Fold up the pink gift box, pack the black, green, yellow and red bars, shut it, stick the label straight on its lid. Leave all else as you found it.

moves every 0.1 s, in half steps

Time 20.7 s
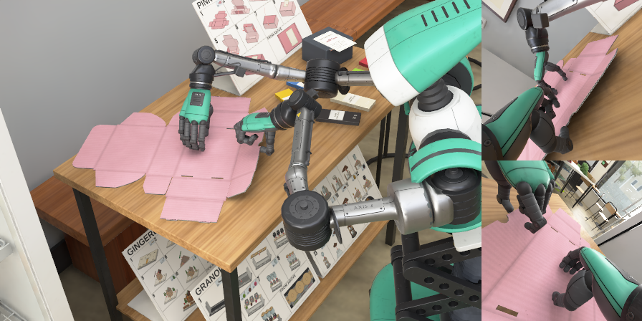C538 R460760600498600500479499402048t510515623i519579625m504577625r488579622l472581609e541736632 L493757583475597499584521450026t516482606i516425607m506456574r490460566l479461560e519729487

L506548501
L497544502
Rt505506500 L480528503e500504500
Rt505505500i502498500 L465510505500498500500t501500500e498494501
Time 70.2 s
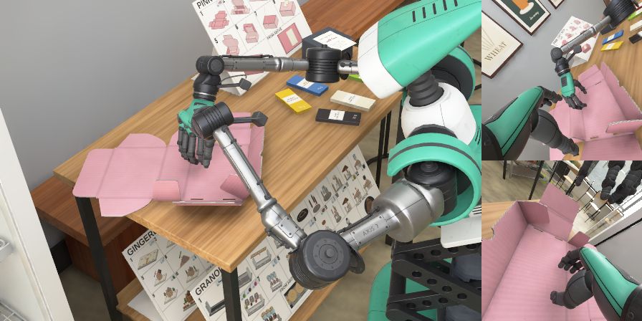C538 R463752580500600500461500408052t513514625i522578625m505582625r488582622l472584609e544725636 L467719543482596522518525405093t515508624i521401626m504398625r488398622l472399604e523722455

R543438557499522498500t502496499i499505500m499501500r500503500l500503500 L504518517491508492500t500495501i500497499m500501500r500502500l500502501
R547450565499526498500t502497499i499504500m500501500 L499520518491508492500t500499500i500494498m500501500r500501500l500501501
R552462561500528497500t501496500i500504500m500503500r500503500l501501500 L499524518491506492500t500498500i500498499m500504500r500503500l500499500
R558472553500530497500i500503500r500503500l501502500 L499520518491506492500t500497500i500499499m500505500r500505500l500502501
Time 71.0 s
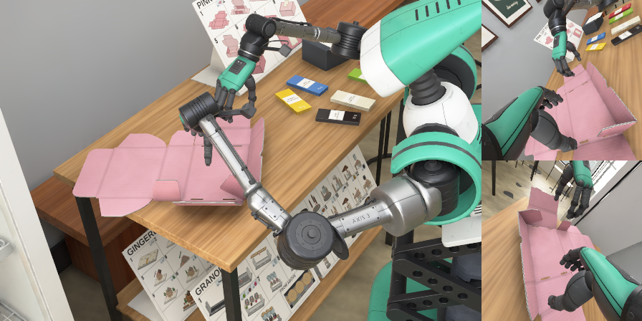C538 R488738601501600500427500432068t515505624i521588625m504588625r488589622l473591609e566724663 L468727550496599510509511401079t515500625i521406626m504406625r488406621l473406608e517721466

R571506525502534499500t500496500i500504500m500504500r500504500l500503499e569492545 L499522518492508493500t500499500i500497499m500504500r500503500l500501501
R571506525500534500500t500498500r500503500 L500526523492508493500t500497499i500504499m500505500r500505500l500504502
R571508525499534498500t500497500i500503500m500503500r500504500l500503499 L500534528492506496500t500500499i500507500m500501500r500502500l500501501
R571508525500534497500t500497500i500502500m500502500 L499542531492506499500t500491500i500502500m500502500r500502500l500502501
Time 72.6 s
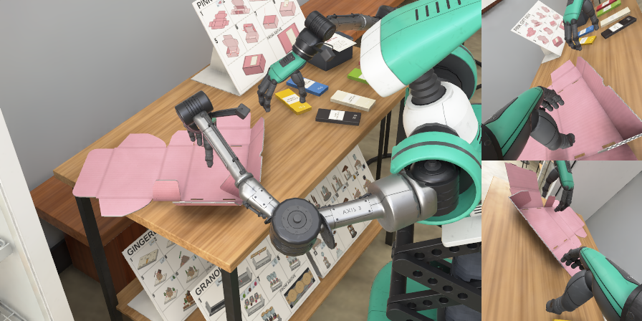C538 R515740611501600500404501472084t515497624i521596625m504596625r487597622l473596607e594721676 L469739560500600499501499400062t515492624i521415626m504414625r488414621l472412609e513723476

L502498499
hold
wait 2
Rt500499500i499502500m500494500r500498500
Rt500496500i497505500m500474492r500482498l500493502
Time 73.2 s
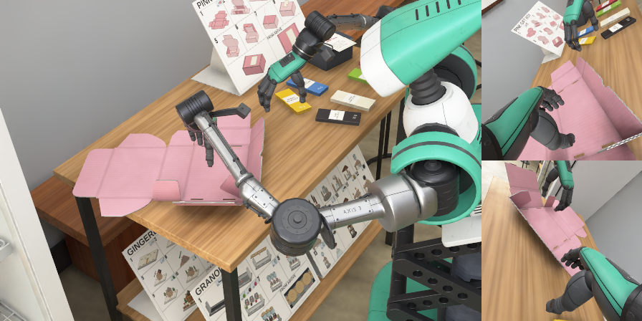C538 R515740611501600500404501472083t515497624i520598625m504592625r488595622l473596607e593721676 L469739560500600499501499400062t515492624i521415626m504414625r488414621l472412609e513723476

Rt501493499i496507499m501453471r501454481l503468501
Rt501492499i496507499m502458455r502449456l507446480
Rt500494499i497504499r502468451l505455455
Rr501490471l503481455
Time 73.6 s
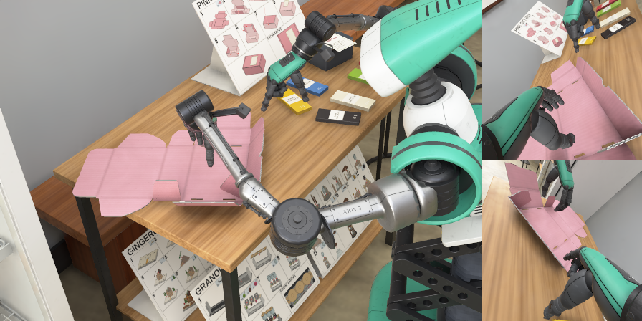C538 R515740611501600500404501472072t515488623i516606624m506544580r489540574l479537575e593721676 L469739560500600499501499400062t515492624i521415626m504414625r488414621l472412609e513723476

Rm500498493l500498477
Rm500500495r501500498l500501492
Rt500503501i500498501r500501495l500501497 L500502500
R500506500t500506502i500495502l500501497 L500510500
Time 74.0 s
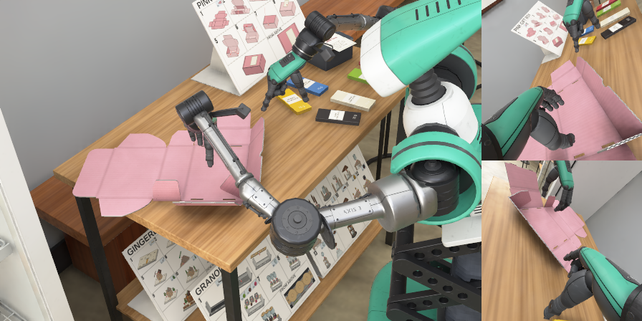C538 R515740611501600500404501472071t515488623i515605624m506543574r490540569l479539561e593721676 L469739560500600499501499400062t515492624i521415626m504414625r488414621l472412609e513723476

R502514499t500502501i500498501 L501520502
R503516500t500502501i500498501 L501526502
R503516500t500510502i500490502m500500498r500500498l501500499 L500524500
R502516499t500502500i500498500m501500500r501500500l501500500 L500524500
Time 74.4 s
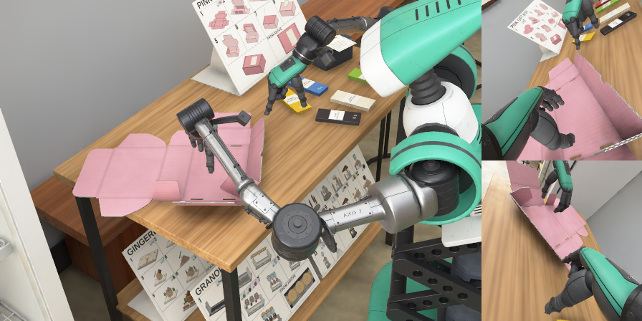C538 R515744611501600500404501472061t515494625i515598626m506544574r490540566l479539559e595722676 L469744560500600499501499400062t515492624i521415626m504414625r488414621l472412609e514725475

R502516499t500503501i500499500m501500500 L501526502e501506494
R502516499t500513502i500491501m500500498r500500498l500500499 L501526502
R503516500t500502499i500504498m499500501r499500500l500500501 L500524500
R502514499t500498498l500500501 L500524500
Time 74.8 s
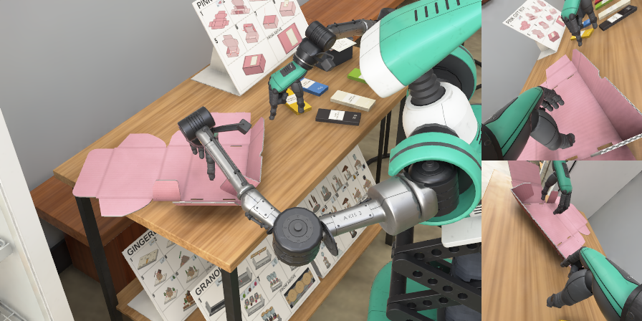C538 R516748611501600500404501472049t515502626i516588628m506543573r490540565l479539559e596723676 L469750560500600499501499400062t515492624i521415626m504414625r488414621l472412609e514727474

R502516499500500503500t500495498i500509497 L500526500
R502518499t500502499i500500497 L500526500
R503516500t500505500i500498498 L500524500
R502516499t500504499i500498497 L501526502
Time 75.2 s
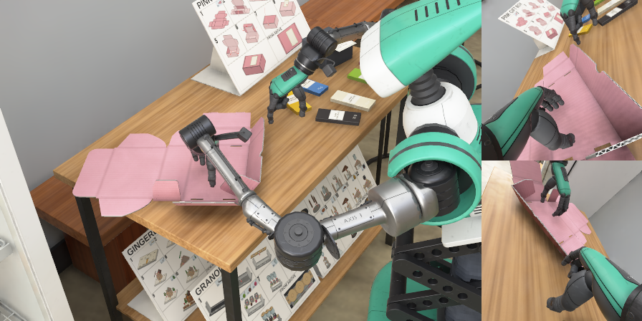C538 R516751610500600500404500472049t515503624i516589626m506544575r490540566l479539560e598724677 L469756560500600499501499400062t515492624i521415626m504414625r488414621l472412609e515730474

R502516499t499504496 L501524502
Rt500505498i500497500 L500514500
Rt500510501i500490500m500500498r500500498l500500498
R502498499t500500499i499499497m501500500r501500500l501500500
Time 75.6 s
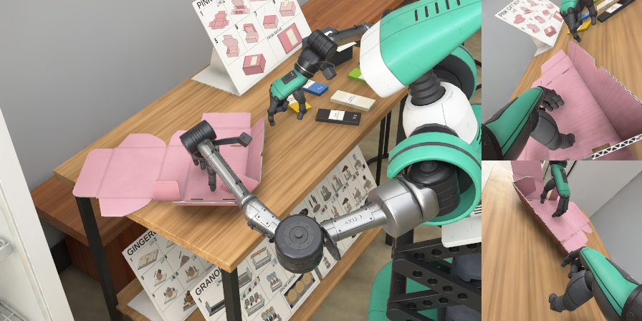C538 R516753610500600500404500472038t515510623i516583625m506544574r490540565l479539559e598724677 L469758561500600499501499400062t515492624i521415626m504414625r488414621l472412609e515731473

Rt500502501i500498500m500500499l501500500
Rt500507500i500493500m500500497r500501498l500500498
Rt500498500i500502500m500500501r500500501l500500501
Rt500501500i500498498m501500500r499500500l500500499 L502502499
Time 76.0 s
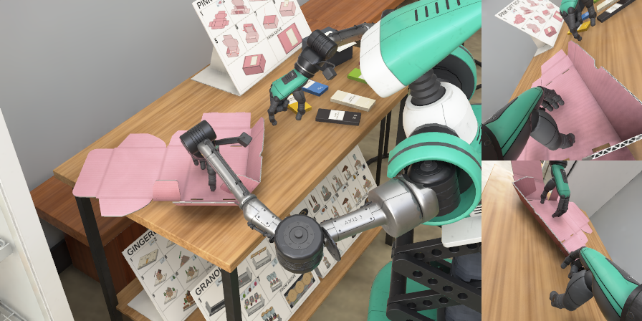C538 R516753610500600500404500472037t515511623i515583624m506543573r490540565l479539559e598724677 L469758561500600499501499400062t515492624i521415626m504414625r488414621l472412609e515731473

Rt501506500i501494498m500500497r500500497l500501498 L502508499
Rt501511500i501489499m500500497r500500497l501500497 L500512500
Rt501507500i501494500m500500497r500500497l501501498 L501514502
Rt500502500m500500497r500500497l501501498 L501514502501502502500
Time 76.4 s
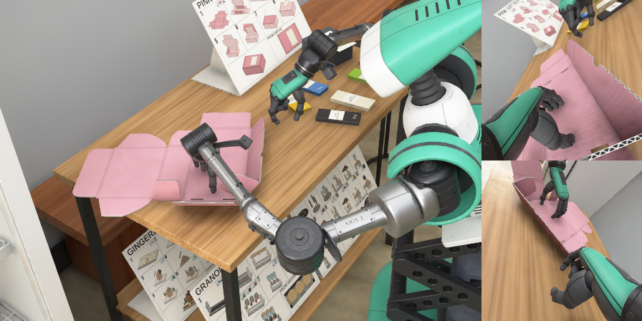C538 R516753610500600500404500472024t516520623i516573623m507544569r490540562l479540556e598724677 L469760561500600500501500400061t515492624i521416626m503414625r488414621l472412609e516732473

Ri500501500m500500497l500500498 L500520500m501500500
Rm500500497r500500497l500500498 L500524500499500498500
Rm500500497r500501497l500500498 L499530498i500498500
Rm500500497l500501498 L499534498
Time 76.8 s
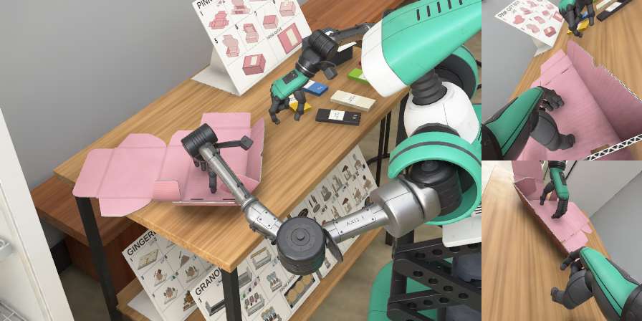C538 R517753610500600500404500472024t516520623i516574623m506544565r490541558l479540553e598724677 L469760561499600501501501400062t515493624i521416625m504414625r488414621l472412609e516733473

Rr500501498l500501498
Rm500501498r499501498 Li500497500
Rl500501499
Rm500501499r500501499 Lt501498501i500496500m499500501
R480500501500502500500t499487497i499512498m500499511r500498510l501498508e485496497 L499536498
R453500502502506499500t500490500i499509500r500498510 L499538498i501495500
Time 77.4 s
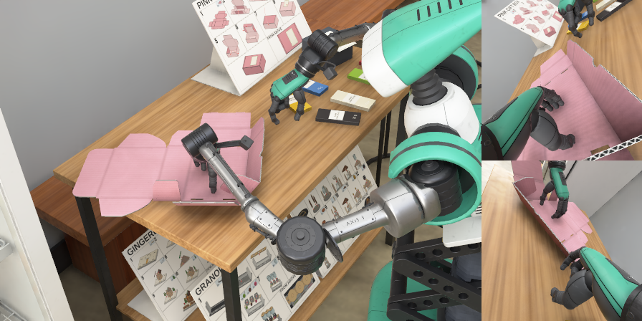C538 R516753610500600500404499472029t516517623i516577622m507544566r490541558l479541553e597724676 L469760561499600500500500400062t514493624i520416625m504415625r488414621l472412609e516733473

R439500500501512504500t500500501i500499499m500500506r500499505l500499505 L498540497
R442498495498518514500t500495499i500503497m500500503r500500502l500500502 L498542497
R447496491496522524500t499497493i499504495 Lt502497501
R452496487496522527500i499506496 Lt502496501m500499501
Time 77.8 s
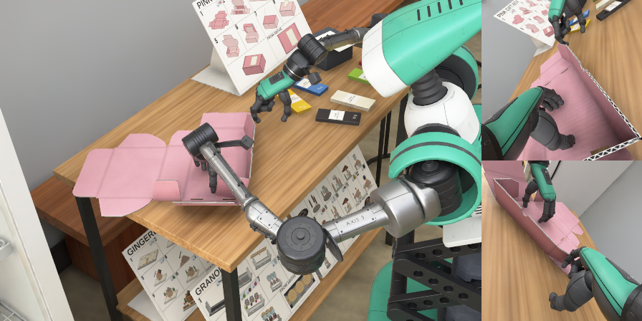C538 R504752609490600499402490484038t515509621i516581619m507543574r490540565l479539559e589726674 L469760561499600500500500400063t514493624i521414625m504415625r488414621l472412609e515733473

R458498482497522528500t500500494i500502497 Lm500498501
R467500481498524530500t500503499i500498498m500500499
R474502477501524530500t501508499i501494498m500500497r500500497l500500497 Lt502496500
R477502475501522530500t499501498i500502499m500501500r500501500l500499500
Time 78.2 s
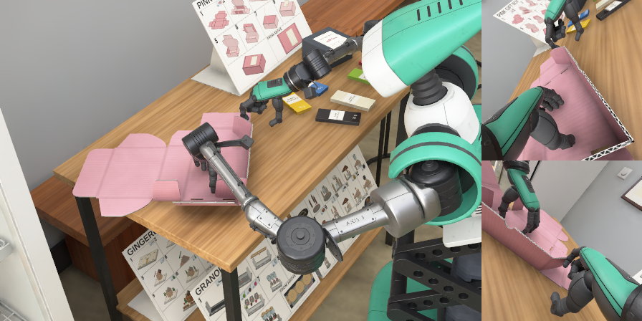C538 R497751605469595501405469501034t515512616i515579615m507543573r490540565l479539559e585730672 L469760561499600500501500400063t514493625i521414625m504415625r488414621l472412609e515733473

R478502466502524524500t500500498i500503500r500500501l500500501 Li500502500m500500501
R479500455502528516500t500503499i500498499m499500500r500501500l501500500e423520459 Lt501492500i500505500m500502500
R479500455501524507500t501511498i501489497m500500497r500500497l501501498 Lt501493500i500504500m500501500
R480502465501508502500t502519496i503481494 Lt501494500i500503500
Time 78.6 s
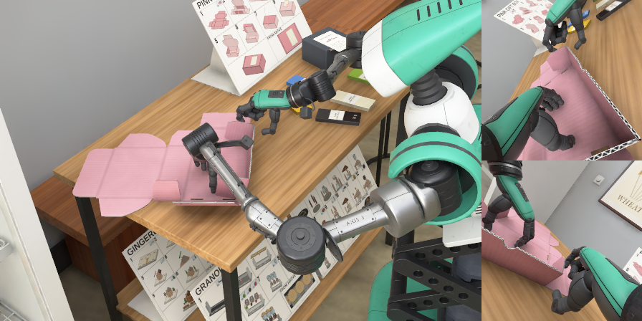C538 R493750597457590508412457518027t515517614i515575613m506544573r490541564l479539558e572734665 L469760561499600500500500400064t514494624i521414625m504416625r488414621l472412609e516733473

R482506474500494497500i502487495m500500497r500500497l500500497 L498544494t501495500i500502500
R484508477501488494500t502514491i503487489m500500497r500500497l500500498 Lt501496501m500500501
R484506477498488491500t502509493i502493491m500500498r500500498 Li500501501
R487506477498488488500t501501496i500501497m500500501r500500502l500500501 Lt501496501
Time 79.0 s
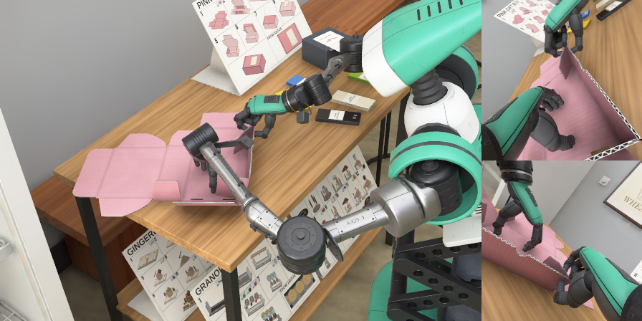C538 R491751592460592506409460513006t516531607i519560603m506544568r490540561l479540555e568735662 L469760561499600500501500400064t514494624i521415625m504416625r488414621l472412609e516733473

R490504478500488490500t500485503i499501504m500500505r500500505l500499504 Lt501497500
R492506481500490490500t500487504i500498503m500500502r500501501l500500501 L498544497m500499500
R495506484499494493500t500498502i501497500m500500499r500500499
R497508487499496493500t500511496i500499496m500500498r500500498
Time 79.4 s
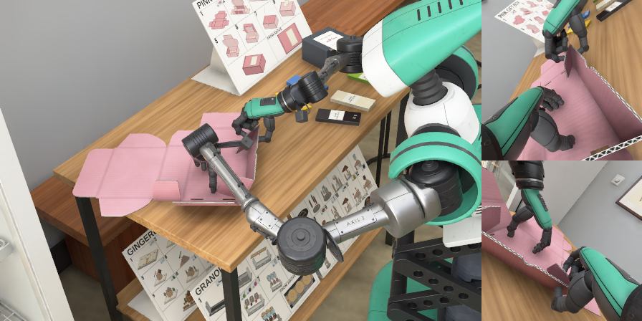C538 R491752587466594503406466507016t516521610i519560606m506544570r490541563l479540557e566735661 L469760561499600501501501400064t514494624i521414625m504415625r488414621l472412609e516733473

R498506491t501505496i499501501m500500504r500500503l500499503
R498504491t503506497i499505503m500499504r500500502l500499503 Lt501498501
R498506491t502503498i499502503m500500504r500500503
R498508491500502497500t502509497i501495498m500501500r500500499l501501499
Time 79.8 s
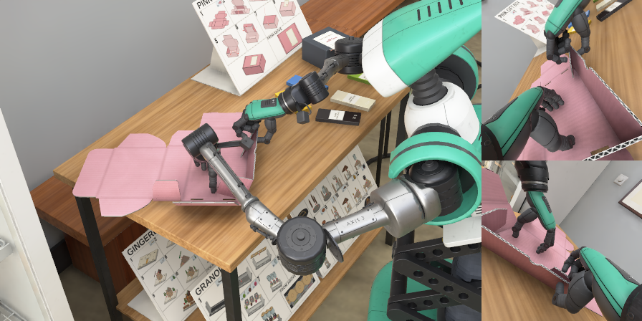C538 R491752586467594502406467506011t517528607i518563607m506543572r490540565l478539559e564735660 L469760561499600501501501400064t514494624i521415625m504415625r488414621l472412609e516733473

R498508491499502496500t502512495i502489495m500500497r500500497l501501497 L496546495
R498508491499500496500t502517492i503486492m500500497
R498506494t502514493m500500497r500500497l500500498
Rt502515493i501490496m500500497r500500497l500500498
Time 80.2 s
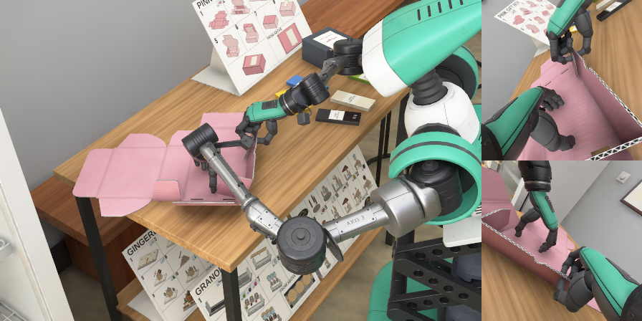C538 R493753585469595502405469507001t518534605i520556604m506544569r490540562l479540556e563735659 L469760561499600501500501400064t514495624i521415625m504415625r488414621l472412609e516733473

R493500495500500503500t501507497i500495498m500500499r500500499l500500499
R490494497502498512500t499499500i498498499m500500502r500500502l500500501e504494505 L498546494
R489488499502498516500t499499500r500500502
R488480504502498516500i499499498
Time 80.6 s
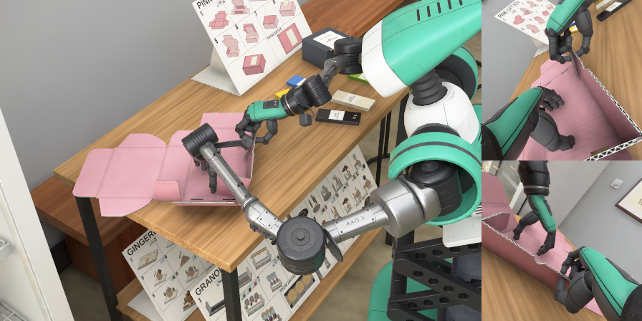C538 R492751584462593503408462506002t517532606i520555605m506544570r490540562l479540556e564735660 L469760561499600501501501400064t514494624i521415625m504414625r488414621l472412609e516733473

R486478508501496514500t500502499i500499499 Lt501497500
R486478511502494512500t500501499i500500499
R486472514500488503500t500497499i500504500 Lt501497501
R485462517501478492500t499492500i498511502m500500501r500500501l500500501
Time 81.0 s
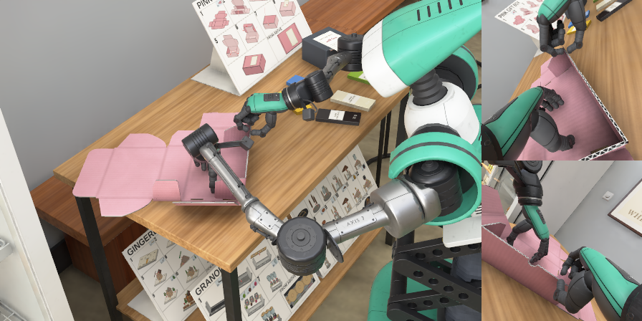C538 R490745586455589501411455501003t517532606i520556604m506544570r490540562l479540557e567733662 L469760561499600501501501400064t514494623i521414625m504414625r488414621l472412609e516733473

R479464522503472485500t500494501i499507502m500500502r500500502
R466478525507470484500t499493500i498509502m500500503l500500502
R453492527510470487500i499506502r500500502e506476508 Lt501495500i500502500m500501500
R446498528511470488500t500497500i499506501 Lt501494500i500503500m500502500
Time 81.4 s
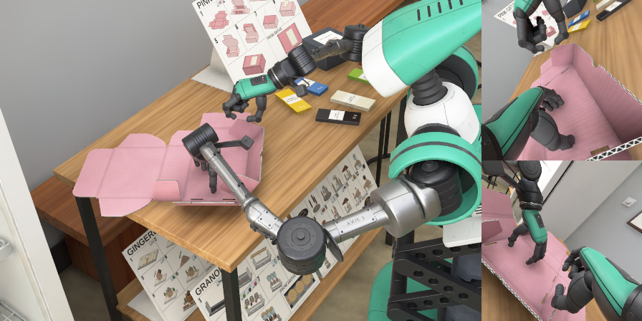C538 R484739591464593497409465479018t516523606i518567607m506544573r490540565l478540559e570727665 L469760561499600501501501400064t514494624i521414625m504414625r488414621l472412609e516733473

R447500530511470488500t500498501i499504501m500500501
R447500530511468488500t500499500r500500501l501499501
R447500530512468490500t500499500i499503500 Lt501495501i500502501
R446502528512470490500 Lt501496501m500501501
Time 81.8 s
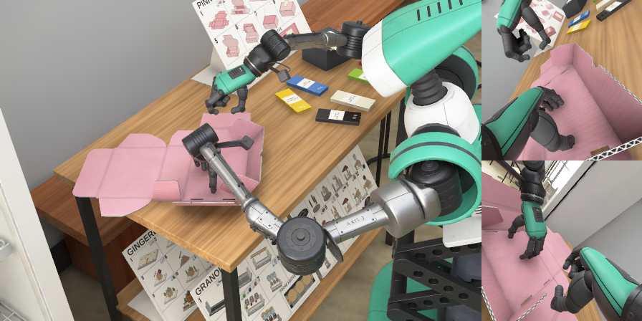C538 R474738597473596498414475456022t516521606i517572608m506544574r491540566l479539560e567725664 L469760561499600501501501400064t514494624i521414625m504414625r488414621l472412609e516733473

R447506527511470488500t500498500i500502500 Li500501500
R447510527511468488500 Lt501497500
R444518529509468493500i500501500
R438526534505468496500
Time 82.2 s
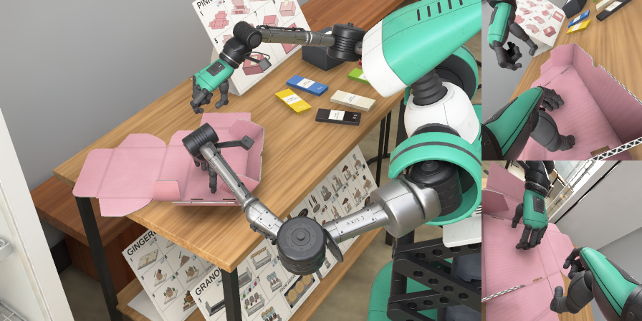C538 R464739603480598501425485436025t517519606i517574607m506544574r491540566l479539560e559724657 L469760561499600501501501400064t514494624i521415625m504415625r488414621l472412609e516733473

R432536537500466500500i500501500 Lt501497501
R430548538498466501500
R435554534500468503500t500499500
R441554532500470503500
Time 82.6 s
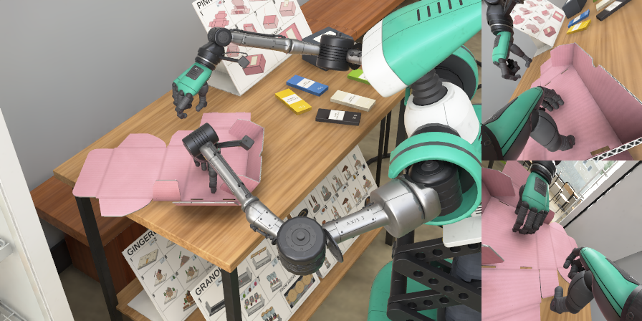C538 R452746610480598495441484421025t517519606i517575607m506544574r491540566l479539560e550725647 L469760561499600501501501400064t514494624i521415625m504415625r488414621l472412609e516733473

R453558525498476501500 Lm500499500
R471568515498488501500
R485566510
R491540505
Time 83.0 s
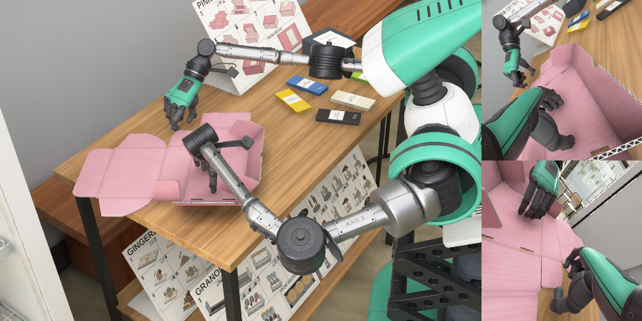C538 R445760613480598491453482414026t517518606i517575607m506544574r491540566l479539560e545727637 L469760561499600500501500400064t514494624i521414625m504415625r488414621l472412609e516733473

hold
R494506502
hold
hold
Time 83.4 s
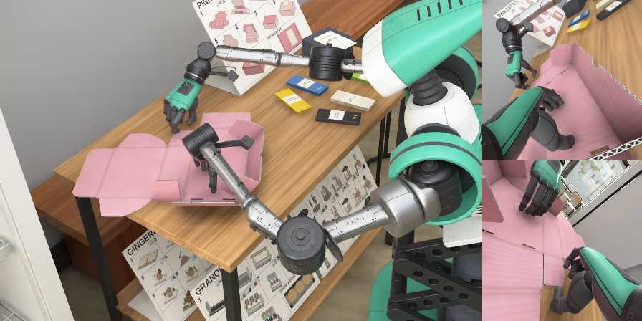C538 R445761614479598492452483414026t517518606i517575607m506544574r491540566l479539560e545727637 L469760561499600500501500400064t514494624i521414625m504415625r488414621l472412609e516733473

hold
hold
R493508501
R490510500
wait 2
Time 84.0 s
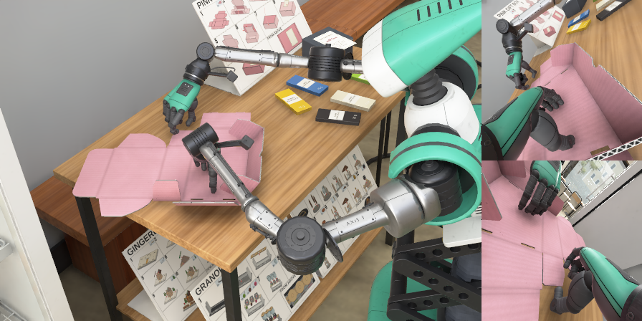C538 R444761614479598492452483414026t517518606i517575607m506544574r491540566l479539560e544727636 L469760561499600500501500400064t514494624i521414625m504415625r488414621l472412609e516733473

hold
R496510501
R494514499
R494516499
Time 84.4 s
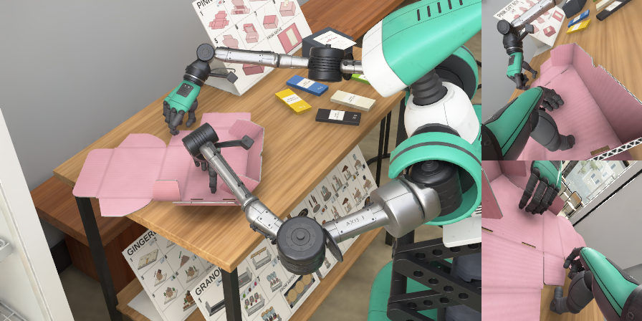C538 R444762614479598492452483414026t517518606i517575607m506544574r491540566l479539560e544727636 L469760561499600500501500400064t514494624i521414625m504415625r488414621l472412609e516733473

R494516499
R496518501
R497518500
R496518498
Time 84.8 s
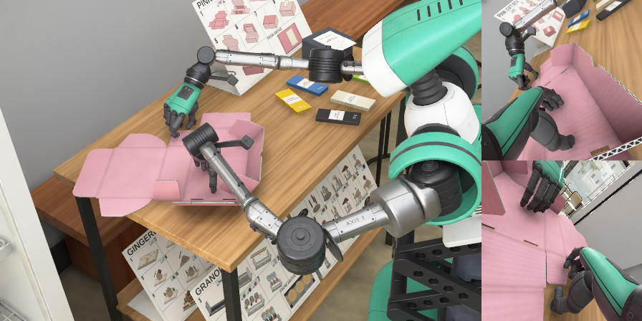C538 R444764614479597492452483414026t516519606i517575607m506544574r491540566l479539560e544728636 L469760561499600500501500400064t514494624i521414625m504415625r488414621l472412609e516733473

R494506499
hold
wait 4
R494506499
R496506495t501500501
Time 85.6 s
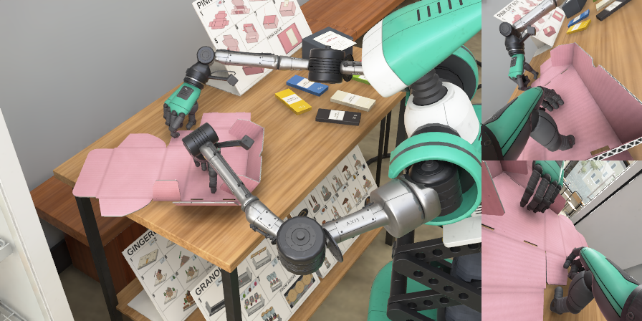C538 R444764613479598492452483414026t516519606i517575607m506544574r491540566l479539560e544728636 L469760561499600500501500400064t514494624i521414625m504415625r488414621l472412609e516733473

R495506491
R494506489t500500501
R494508489500498500500
R496506501500500500500
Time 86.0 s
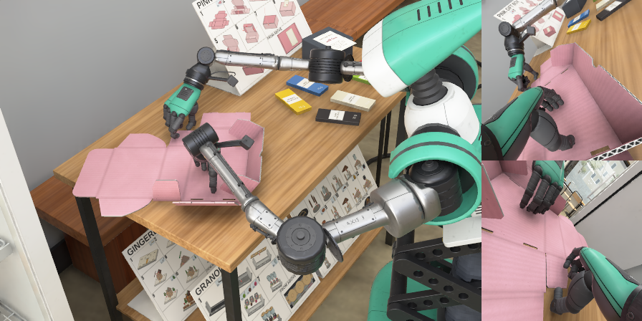C538 R444764612479597492453483414027t516518607i517575607m506544574r491540566l479539560e544729636 L469760561499600500501500400064t514494624i521414625m504415625r488414621l472412609e516733473

Rt500501499
R494508502
hold
hold
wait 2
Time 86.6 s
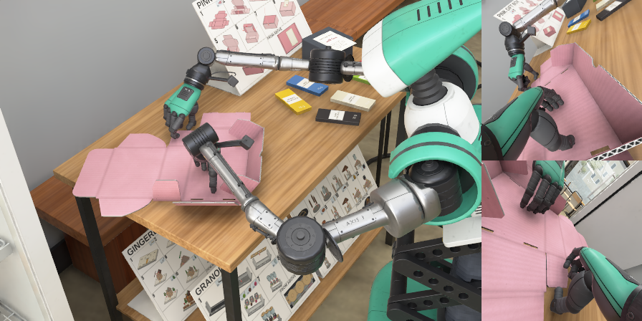C538 R444764612479597492452483414026t516518606i517575607m506544574r491540566l479539560e545729636 L469760561499600500501500400064t514494624i521414625m504415625r488414621l472412609e516733473

R493508495499498498500
R494508492
R494508489
hold
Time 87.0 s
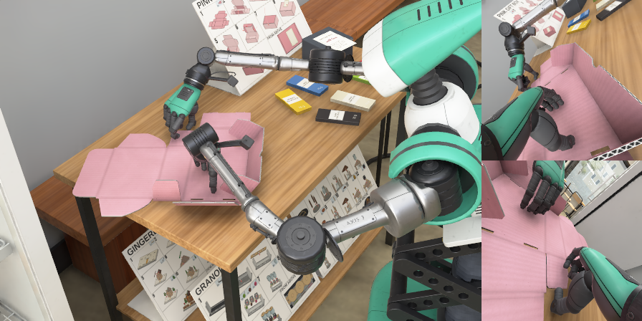C538 R444764612479598492453483414027t515517607i517575607m506544574r491540566l479539560e544729636 L469760561499600500501500400064t514494624i521415625m504415625r488414621l472412609e516733473

R494506492
R494502492
R493498491t501502499
R494494489
R494490489
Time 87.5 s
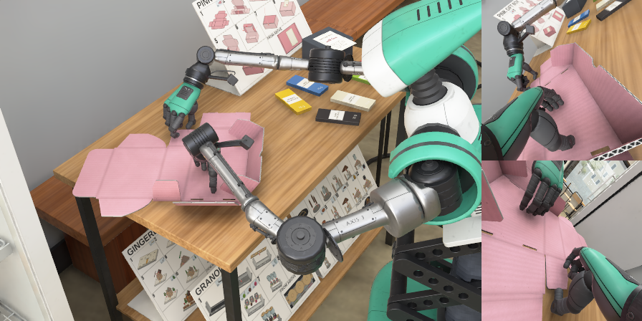C538 R444763612480598492453483414027t515517607i517575607m506544574r491540566l479539560e544728636 L469760561499600500501500400064t514494624i521415625m504415625r488414621l472412609e516733473

R493488488t502503498
R493488488
R494486487t503504498
R493486485
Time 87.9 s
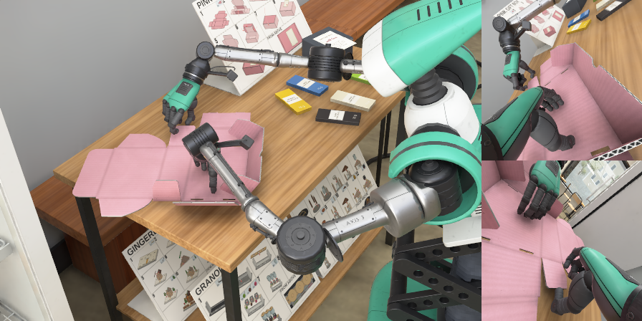C538 R444759611479597491453483414026t515518607i517575607m506544574r491540566l479539560e544727636 L469760561499600500501500400064t514494624i521415625m504415625r488414621l472412609e516733473

R493486485
R493488485
R493488485
R493496488t503502499
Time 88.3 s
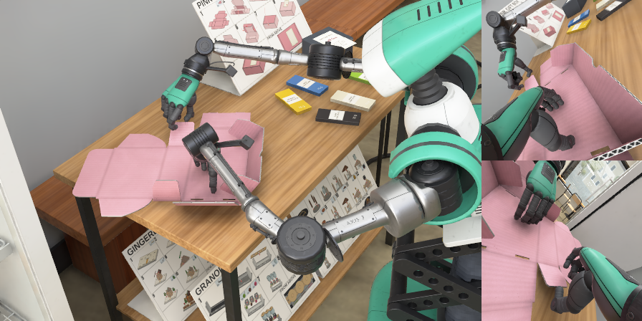C538 R444755610479597491453482413025t516520606i517575607m506544574r491540566l479539560e543725635 L469760561499600500501500400064t514494624i521415625m504415625r488414621l472412609e516733473

hold
Rt503501500
R494508492t503500500
Rt502500500
R494510502t502500500
R496514514
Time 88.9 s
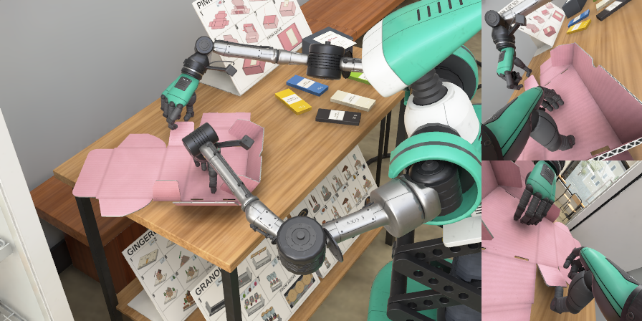C538 R444755610480598491453483413025t517520606i517575607m506544574r491540566l479539560e543725635 L469760561499600500501500400064t514494624i521414625m504415625r488414621l472412609e516733473

R497526518t502500501
R495538517t500499501
R495544509t498499501
R495542504502500499500t498499500
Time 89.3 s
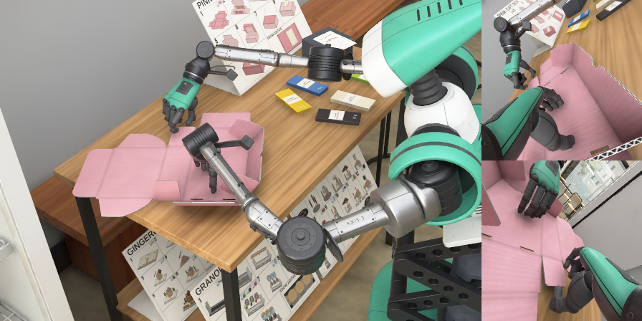C538 R444759613479597491453482414025t518519607i517575607m506544574r491540566l479539560e544727635 L469760561499600500501500400064t514494624i521414625m504415625r488414621l472412609e516733473

R494530489
R493512475
R490492472
R488476479
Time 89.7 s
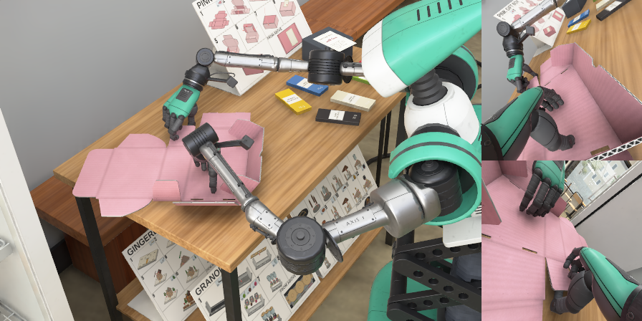C538 R444762609480598492453483413026t516518607i517575607m506544574r491540566l479539560e544729634 L469760561499600500501500400064t514494624i521414625m504415625r488414621l472412609e516733473

R489460473
R490454459
R491460443
R489472429
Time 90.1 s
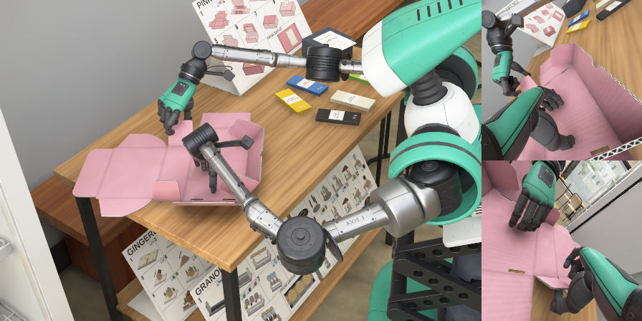C538 R443753601480598492453483413026t516518607i517575607m506544574r491540566l479539560e542724631 L469760561499600500501500400064t514494624i521414625m504415625r488414621l472412609e516733473

R490496421
R489516419e491504476
R491538431e494512477
R491550443e497520480
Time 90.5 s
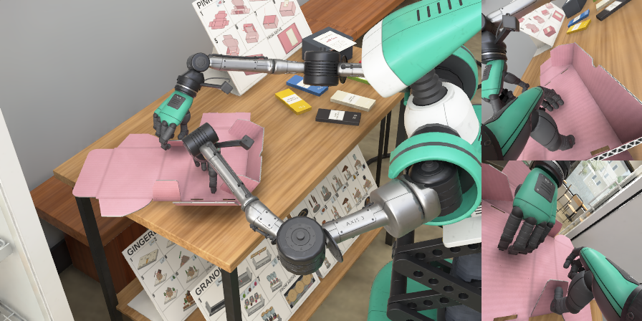C538 R442754584480598492453483413026t516518607i517575607m506544574r491540566l479539560e540725626 L469760561499600500501500400064t514494624i521414625m504415625r488414621l472412609e515733473

R491550463t500501500
R494544479
R494528492
R496510501
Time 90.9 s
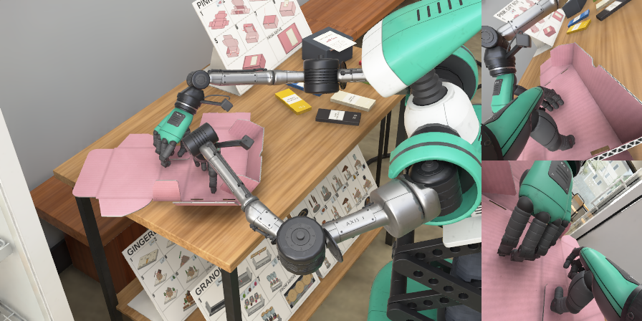C538 R441761579480598492453483413025t516519606i517575607m506544574r491540566l479539560e540728623 L469760561499600500501500400064t514494624i521414625m504415625r488414621l472412609e516733473

R495476519
R496440539
R502422554
R510428561t500499500
